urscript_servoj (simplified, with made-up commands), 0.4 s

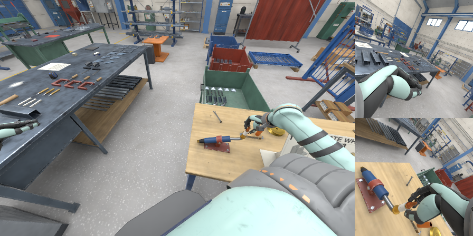R joints -42 51 41 126 78 -83 44, 217 -541 207, -7 -1 -100, 92 -38 -6, 16, tips 13 25 104, 21 55 105, 4 52 105. L joints 17 54 -4 117 61 -49 106, 521 256 381, 47 -83 -31, -87 -50 0, 0, tips 12 -34 104, 20 -40 105, 5 -41 105. Torso joints 407. Base. Head -29 46. Camera 66 -39 680, 61 -33 -72, -48 -88 0
right: servoj([-0.7372, 0.8954, 0.7141, 2.2009, 1.3614, -1.4416, 0.7614])
right: rq_move(205)
right: set_thumb([0.013, 0.025, 0.104])
right: set_index([0.021, 0.055, 0.105])
right: set_middle([0.004, 0.052, 0.105])
left: servoj([0.3054, 0.9390, -0.0773, 2.0430, 1.0656, -0.8605, 1.8541])
left: rq_move(255)
left: set_thumb([0.012, -0.034, 0.104])
left: set_index([0.020, -0.040, 0.105])
left: set_middle([0.005, -0.041, 0.105])
set_torso([0.407])
set_base([0.000, 0.000, 0.0000])
set_head([-0.4985, 0.7995])

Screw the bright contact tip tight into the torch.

right: servoj([-0.6779, 1.0769, 0.6903, 1.9294, 1.9528, -1.5420, -0.1570])
right: rq_move(185)
right: set_thumb([0.013, 0.023, 0.104])
right: set_index([0.020, 0.057, 0.106])
right: set_middle([0.005, 0.057, 0.105])
left: servoj([0.3037, 0.9376, -0.0781, 2.0416, 1.0641, -0.8582, 1.8517])
left: set_thumb([0.012, -0.038, 0.103])
left: set_middle([0.005, -0.040, 0.105])
set_torso([0.408])
set_base([0.000, 0.000, 0.0002])
set_head([-0.4995, 0.7970])
